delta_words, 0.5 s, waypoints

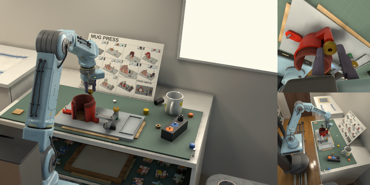R -195 774 1492, 0 100 1, 87 0 49, 25. Base. Camera 1762, 2 46 89, 100 -5 0

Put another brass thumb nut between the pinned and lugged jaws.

R down 9 tipaway 0 close 25 B500500500
